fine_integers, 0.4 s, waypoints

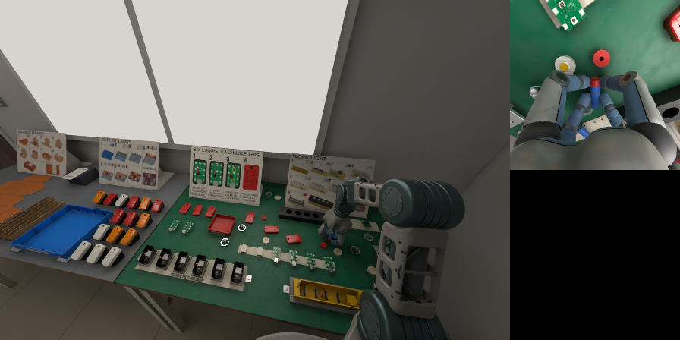R 539 -95 21, 0 0 -100, 97 23 0, 27, tips 0 -24 157, 22 0 157, 0 22 157, -23 0 158. Base. Camera 28 177 711, 81 13 -57, 15 -99 0
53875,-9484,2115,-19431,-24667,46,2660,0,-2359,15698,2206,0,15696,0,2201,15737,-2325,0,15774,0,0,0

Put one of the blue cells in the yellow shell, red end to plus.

51854,-8395,6555,-21050,-23317,25,1228,0,-1952,15546,1494,0,15382,0,1262,15327,-1354,0,15397,-4,0,-1
